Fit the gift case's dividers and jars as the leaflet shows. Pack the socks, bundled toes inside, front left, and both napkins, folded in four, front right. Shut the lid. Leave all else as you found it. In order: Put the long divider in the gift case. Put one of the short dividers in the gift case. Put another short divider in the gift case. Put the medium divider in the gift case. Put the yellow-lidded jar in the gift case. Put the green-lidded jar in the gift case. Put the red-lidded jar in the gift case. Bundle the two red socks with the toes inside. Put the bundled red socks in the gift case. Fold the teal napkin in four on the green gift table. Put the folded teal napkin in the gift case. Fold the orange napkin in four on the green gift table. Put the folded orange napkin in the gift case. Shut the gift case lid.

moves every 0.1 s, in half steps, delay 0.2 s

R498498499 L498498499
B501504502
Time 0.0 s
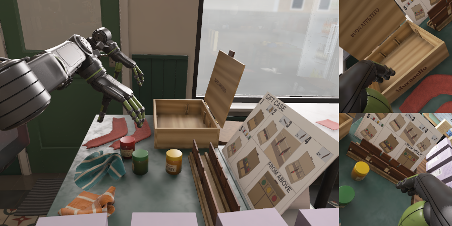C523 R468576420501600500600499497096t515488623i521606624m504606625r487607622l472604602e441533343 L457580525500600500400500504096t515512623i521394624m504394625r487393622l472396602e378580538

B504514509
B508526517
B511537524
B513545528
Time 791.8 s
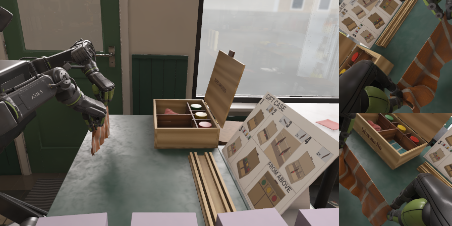C523 R440596446490598518587500549000t514541626i517553626m506545563r490543556l478541551e406559351 L436597496500600500410500544000t513458624i518445627m506455563r490457556l478458551e395555582

R494502498 L497502505496528502500
R496502499 L495502504496530502500
R496502499 L496500502496530502500
R496502499 L496502502496532502500
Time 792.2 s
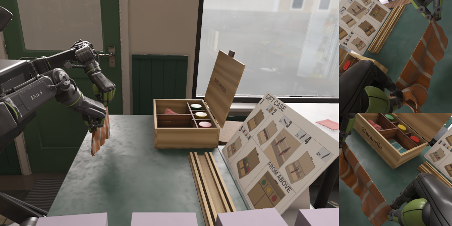C523 R440597446490598518587500549000t514541626i517553626m506545563r490543556l478541551e406559350 L436598496498600498419500559000t513458624i518445627m506455563r490457556l478458551e393557584

R496504499 L496502502496532502500
R496504499 L495502504498532503500
R496502499 L495502504498532503500
R496502499 L496502502499532502500
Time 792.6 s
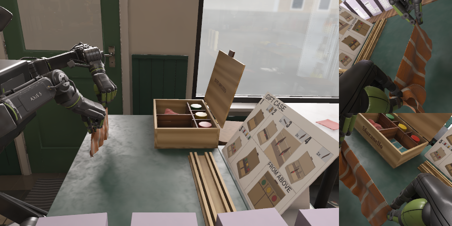C523 R439598446490598518587500549000t514541626i517553626m506545563r490543556l478541551e406559350 L435599497496600495435501576000t513458624i518445627m506455563r490457556l478458551e391560587

R496502499 L496502502499532502500
R496502499 L494502501501532503500
R496502499 L496502502501532503500e512504493
R496502499 L496502502499530502500
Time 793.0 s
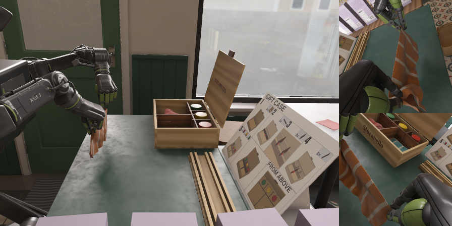C523 R439599446490598518587500549000t514541626i517553626m506545563r490543556l478541551e406560350 L434600497492600496456501590000t513458624i518445627m506455563r490457556l478458551e392563586

R496502499 L496502502499530502500
R496502499 L496504502501532503500
R497502501 L496504502502532501500
R497502501 L496502502502532501500
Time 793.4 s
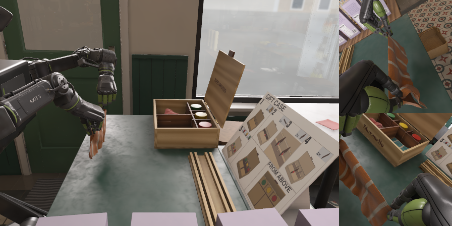C523 R438600446490598518587500549000t514541626i517553626m506545563r490543556l478541551e405560350 L434601498490599497478500597000t513458624i518445627m506455563r490457556l478458551e394565585

R496502499 L494502501501532503500
R496502499 L496502502501532503500
R498502499 L496504502499530502500e517502485
R498502499e498498499 L497504501499530502500
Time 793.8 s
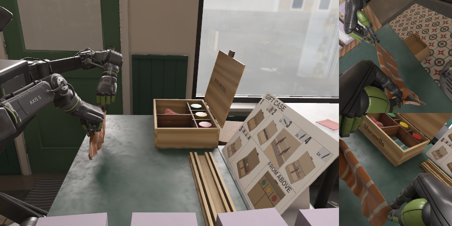C523 R438601446490598518587500549000t514541626i517553626m506545563r490543556l478541551e405561350 L433602498488599501502500600000t513458624i518445627m506455563r490457556l478458551e399567581

R497500501e498492499 L496502502501530503500
R497500501e500496500 L496502502502526501500
L499502502502518501500
R497500501 L497500501500512500500
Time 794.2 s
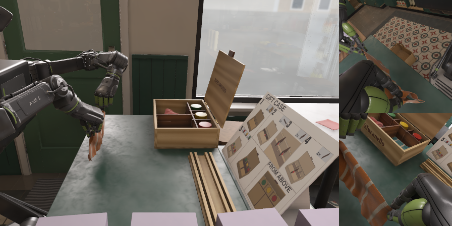C523 R438602446490598518587500549000t514541626i517553626m506545563r490543556l478541551e405560350 L433603499487599503526501597000t513458624i518445627m506455563r490457556l478458551e403567578

L497498501500506500500
L497498501
hold
hold
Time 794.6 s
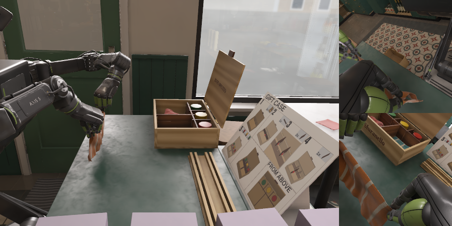C523 R438602446490598518587500549000t514541626i517553626m506545563r490543556l478541551e405560350 L433603499487599505536500593000t513458624i518445627m506455563r490457556l478458551e405568576

R498498499
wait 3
R502502501 L502502501
R504506501 L504506501
R509512501 L509514501
R515518503 L516518501
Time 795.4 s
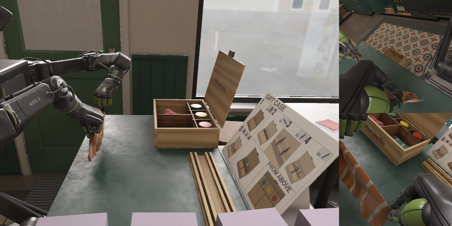C523 R438603446490598518587500549000t514541626i517553626m506545563r490543556l478541551e405561349 L433603499487599505535500594000t513458624i518445627m506455563r490457556l478458551e405568576

R519524503 L521522501
R521524501 L522524503
R522524500 L522524503
R521524501500500500500 L521522501
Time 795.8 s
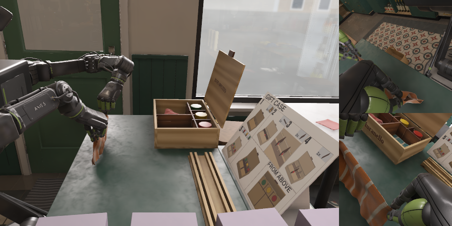C523 R442607446490598518587500549000t514541626i517553626m506545563r490543556l478541551e407563350 L437608499487599505535500594000t513458624i518445627m506455563r490457556l478458551e407570574

R522524503 L522522503
R523522501 L524524504
R523522501 L524524504
R523522501 L522522503
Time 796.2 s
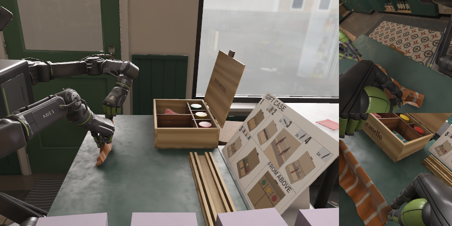C523 R446612447490598518587500549000t514541626i517553626m506545563r490543556l478541551e409565352 L441612500487599505535500593000t513458624i518445627m506455563r490457556l478458551e409573572

R525522502 L524522504
R525522502 L524522504
R525520502 L525520502
R525520502 L525520502
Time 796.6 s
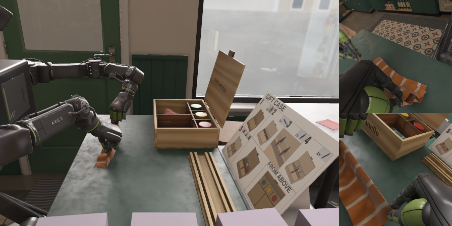C523 R453618447490598518587500549000t514541626i517553626m506545563r490543556l478541551e411568353 L448619500487599505535500594000t513458624i518445627m506455563r490457556l478458551e411576569

R526520500 L524520504
R526520500e509504508 L526520505
R523522501e511502512 L527520503
R525520502 L527520503
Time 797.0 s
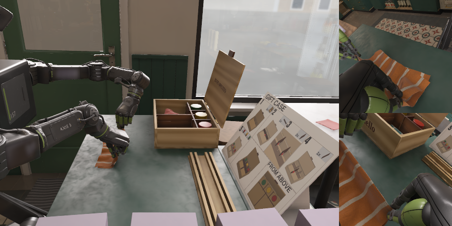C523 R459623447490598518587500549000t514541626i517553626m506545563r490543556l478541551e413571355 L454624501487599505535500594000t513458624i518445627m506455563r490457556l478458551e413578566

R528518501 L525518502
R528514501 L525516502e511500479
R525512502 L527514503
R523510501 L524508504
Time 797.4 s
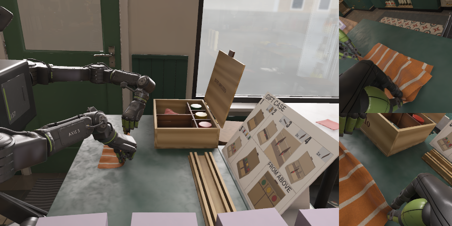C523 R465628448489598518587500549000t514541626i517553626m506545563r490543556l478541551e415572358 L460629502487599505535500594000t513458624i518445627m506455563r490457556l478458551e416580561

R518506502 L516506501
R511502502 L511502502
L503500502
hold
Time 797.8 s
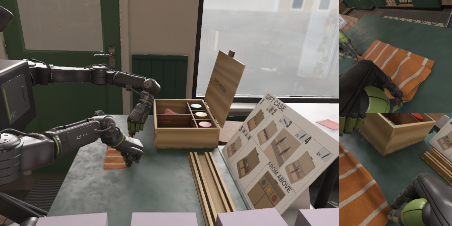C523 R470631448489598518587500549000t514541626i517553626m506545563r490543556l478541551e417573360 L465631502487599505535500594000t513458624i518445627m506455563r490457556l478458551e419580556

hold
R500498500 L500498500
R502500501
R504502501 L503498499
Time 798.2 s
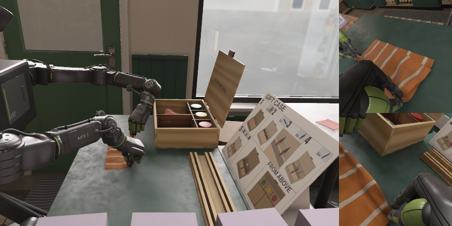C523 R471631448490598518587500549000t514541626i517553626m506545563r490543556l478541551e417573360 L466632502487599505535500594000t513458624i518445627m506455563r490457556l478458551e419580556

R506502502 L504500501
R509502501 L506500502
R509502501 L507500500
R506502502 L507498500
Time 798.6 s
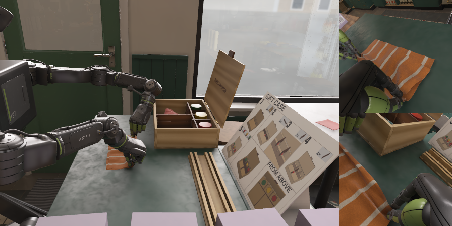C523 R473632448490598518587500549000t514541626i517553626m506545563r490543556l478541551e418574361 L467632502487599505535500594000t513458624i518445627m506455563r490457556l478458551e419580555

R504502501
L500498500
hold
hold
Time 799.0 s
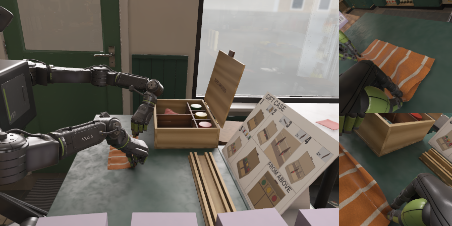C523 R474632448490598518587500549000t514541626i517553626m506545563r490543556l478541551e419574362 L469632502487599505535500594000t513458624i518445627m506455563r490457556l478458551e420580553

Rt503522492i503479491 Lt504483493i502523491
Rt502515495i501486494m500500503r500499502l500499501 Lt503490496i500516494m500500502r500501502l500501501
Rt502500498i500500498m500499506r500499504l501499503 Lt503502499i499502498m500501506r500501504l500501503
Rt502490499i499511500m500499510r500496507l501498507 Lt504510500i499489500m500503509r500503507l501503506
Rt502488499i499511499r500498507l500499505 Lt504510500i498484501m500501509r500502507l501502507
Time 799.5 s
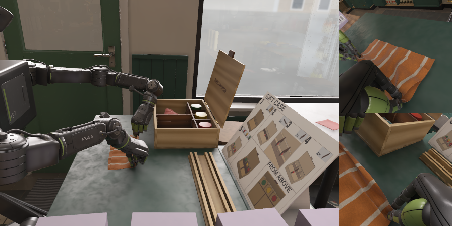C523 R474632448490598518587500549000t513541625i516553626m506545564r490543557l478541551e419574362 L469632502487599505535500594000t511461624i516447626m506455564r490458557l478459552e420580553

Rt501489499i499510500m500500505r500499505 Lt502509500i499487499
Rt500495500i499504500r500501503l500500502 Lt500503500i499496499m500499502l500500502
Rt500499500r500500502 Li500501499r500500502
hold
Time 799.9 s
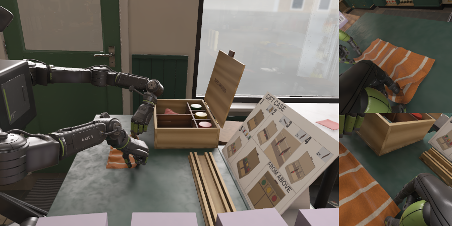C523 R474632448490598518587500549010t515529624i515564625m506544574r490540565l478539557e419574362 L469632502487599505535500594010t515471624i515434626m506457574r490460565l479461559e420580553

R499496502i500499500l500500501 L499498502
R500496500
R500496500 L500496500
R500496500
hold
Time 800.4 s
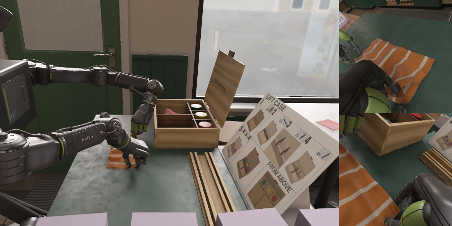C523 R475632448490598518587500549010t515529624i515564625m506544574r490540566l478539559e419574362 L469632502487599505535500594010t515471624i515436625m506457574r490460566l478461559e420580553

R499496502
hold
R500498500 L499496502
R500498500
hold
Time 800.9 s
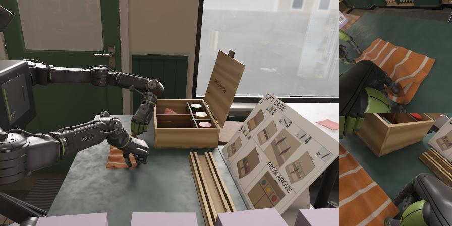C523 R475632448490598518587500549010t515529624i515564625m506544574r490540566l478539559e419574362 L469632502487599505535500594010t515471624i515436625m506457574r490460566l478461559e420580552

hold
R500494500t500496500i500504500 L497494501t500504500i500496500
R499490497 L499490502
R499484497 L499484502
R499480497 L498480503
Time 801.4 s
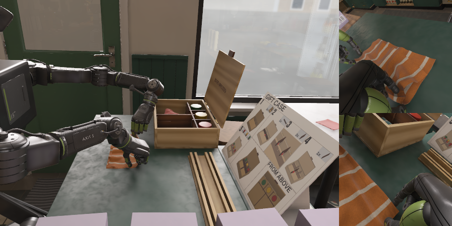C523 R475632448490598518587500549011t515528624i515565625m506544574r490540566l478539559e419574362 L469631502487599505535500594011t515472624i515435625m506457574r490460566l478461559e420580552

R499478497 L498476503
R498476499498498499500 L497474501498498499500
R497474501498492499500 L494474498499496497500
R497474505498488499500 L489476498499492497500
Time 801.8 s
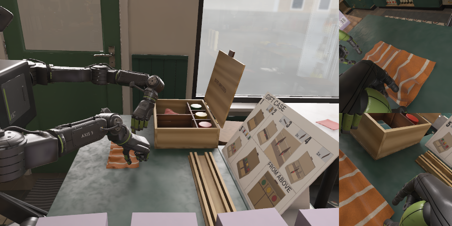C523 R476627447490598518587500549015t515525624i515568625m506544574r490540566l478539559e418572362 L470627503487599505535500594015t515475624i515432625m506457574r490460566l478461559e420579553

R498476506497486498500 L485478497498492496500
R497480508497486498500 L486480496499492494500
R496484507498490499500e504488505 L488484497499492494500e491488521
R497490505498492499500 L491488496498494496500
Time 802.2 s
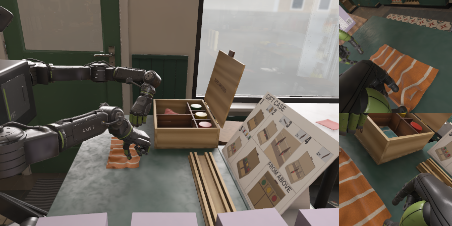C523 R475622448490598515582500557015t515525624i515568625m506544574r490540566l478539559e419570362 L468622502490599503530500595015t515475624i515432625m506457574r490460566l478461559e419577557

hold
hold
hold
R498496503500496500500t500498500i500502500 L493498496498498499500t500502500i500498500
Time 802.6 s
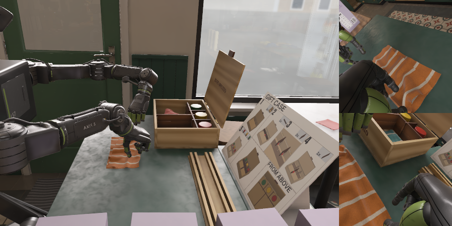C523 R475621449489599513579500561015t515525624i515568625m506544574r490540566l478539559e419569363 L467621501492600502527500596015t515475624i515432625m506457574r490460566l478461559e417575561

R497496508498492499500 L487496491498496496500
R497496515498484496500 L481496485497492493500
R496494521496478495500 L478496479498490492500
R496494524495474497500 L475496472498488489500
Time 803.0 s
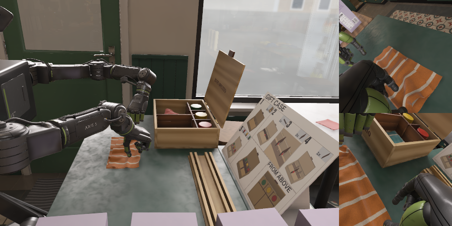C523 R475621450489599512577500564018t515524624i515569625m506544574r490540566l478539559e420569364 L465620500494600501525501597018t515476624i515430625m506457574r490460566l478461559e416575562

R497494527495470497500 L473494468497486486500
R496496528496470495500 L473496468496484488500
R495496530497470493500 L475496469496486488500
R496498528497470493500 L477498469498486489500
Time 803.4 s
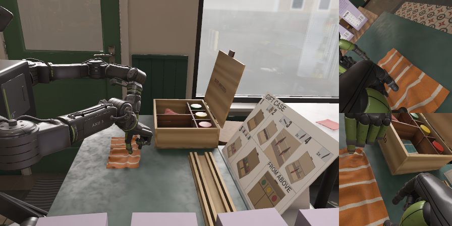C523 R475620454490599507564501577018t515524624i515570625m506544574r490540566l478539559e423569368 L461620494501600499517501599018t515476624i515430625m506457574r490460566l478461559e412576568

R496498528497470493500 L480498468498486489500
R495498530499470494500 L483498467499486487500e497486505
R495498530499470494500e515504529 L485500469499486487500
R494506527499470494500e514506530 L486506467500486488500
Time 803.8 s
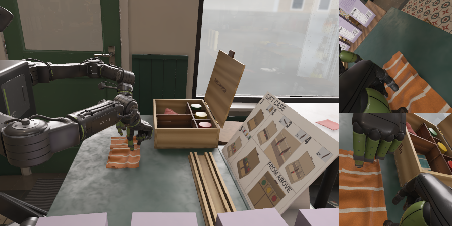C523 R474620462494600503542500591018t515524624i515570625m506544574r490540566l478539559e426571374 L456620486511599498504502600018t515476624i515430625m506457574r490460566l478461559e409575571

R495510530500470493500 L487512468499486490500
R494518532500470493500 L487520468499488490500
R494522532502470494500 L487524468500488488500
R493524529502472494500 L489528469502488489500
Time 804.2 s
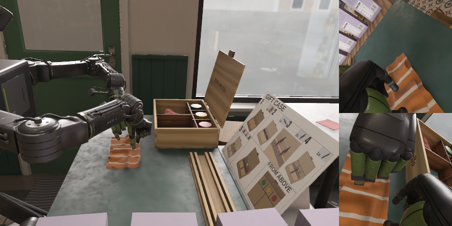C523 R473622468498600501519499598018t515524624i515570625m506544574r490540566l478539559e429573380 L454622479519598499494502600018t515476624i515430625m506457574r490460566l478461559e410572571

R494522524500476493500 L492526471501488491500
R495516518502482494500 L496518481500492493500
R495510511502488497500 L496512488501496496500
R497504505 L497504493
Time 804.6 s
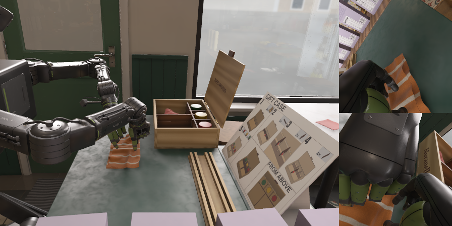C523 R473627474502600501501499600018t515524624i515570625m506544574r490540566l478539559e432578387 L452627474526597502486502599018t515476624i515430625m506457574r490460566l478461559e412574567

hold
hold
L498500499
R498500499
R498504499 L497504501
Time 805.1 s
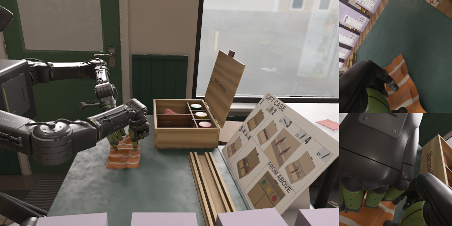C523 R472628476503600502496498600018t515524624i515570625m506544574r490540566l478539559e432580389 L452629472528596503484502599018t515476624i515430625m506457574r490460566l478461559e413575566

R498506499 L499506502
R498508499 L500508500
R498510499 L498508499
R497510501 L497510498
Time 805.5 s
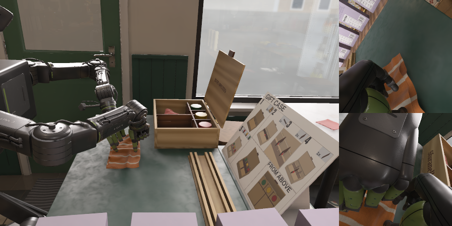C523 R473630476503600502496498600018t515524624i515570625m506544574r490540566l478539559e432580389 L452631472528596503484502599018t515476624i515430625m506457574r490460566l478461559e413575566

R497508501 L498510499
R498506499 L497506501
R498504499 L497504501
hold
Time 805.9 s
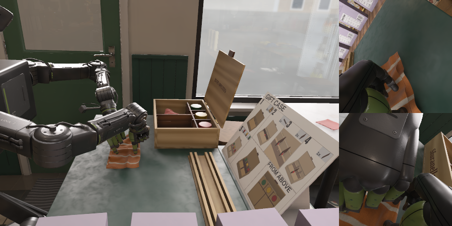C523 R472632476503600502496498600018t515524624i515570625m506544574r490540566l478539559e432582389 L452633472527596502484502599018t515476624i515430625m506457574r490460566l478461559e413577566

R498502499
Ri499501500
Rt500499501
hold
Ri500502501
R498504499i500501500 L498500499
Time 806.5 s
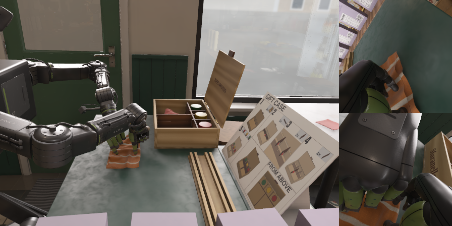C523 R472632476503600502496498600018t515524624i515570625m506544574r490540566l478539559e432582389 L452633472528596502484502599018t515476624i515430625m506457574r490460566l478461559e413577566

hold
L498502499
hold
L500504500
Lt501500500
L500506500
Rt500498500
R500498500 L500498500
hold
Lt501500501
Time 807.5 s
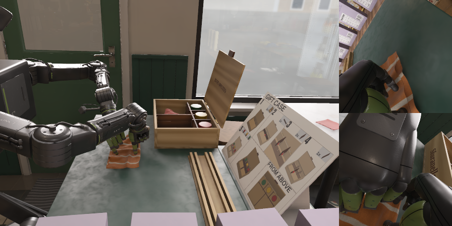C523 R472632476504600502496498600019t515524625i515571625m506544574r490540566l478539559e432582389 L452634472528596503484502599019t514477624i515430625m506457574r490460566l478461559e413577566

Rt499499500
hold
Rt499500500
hold
R498500499 L498502499t501500500
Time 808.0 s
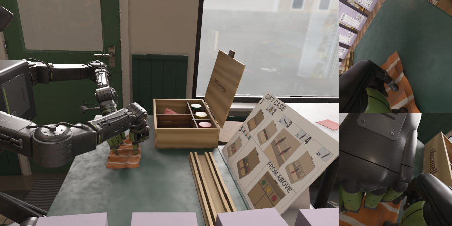C523 R473632476503600502496498600020t515523624i515571625m506544574r490540566l478539559e432582389 L452633472528596503484502599018t515477625i515430625m506457574r490460566l478461559e413577566

R498502499 L498504499
R498504499
L497506501
R498506499 Lt501500499
Rt500501500
hold
Lt502500500
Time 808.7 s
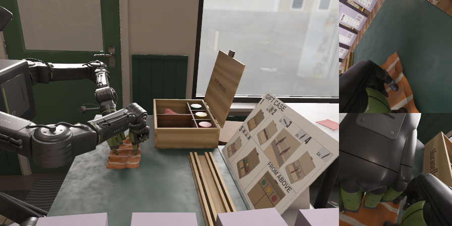C523 R473632476503600502496498600019t515523624i515571625m506544574r490540566l478539559e432582389 L452633472528596503484502599018t514477625i515430625m506457574r490460566l478461559e413577566

Lt502498500i500502500
Lt502493499i501507499m500500498r500499498l501499499
Rt501500500 Lt502488498i501512497m500500497r500500497l501499497
L498506499m500500497r500500497
L498504499t501494499i500504499m500500497r500500497l501500497
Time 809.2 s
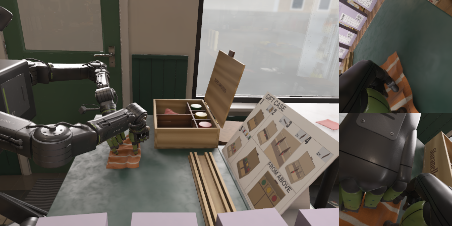C523 R473632476504600502496498600019t515523624i515571625m506544574r490540566l478539559e432582389 L452634472528596503484502599014t514474623i516434625m507457573r490460565l479461558e413578566

Lt501499500i500498501m500500497r500500497
Rt500501500i500499500 Lt501501501i499496502m500500497r500500497l500500498
Rt501505499i501495499m500500499r500500499l501500499 Lt501502501r500499498l500499499
Rt501510498i501491498m500500497r500500497l501500497 Li499497501
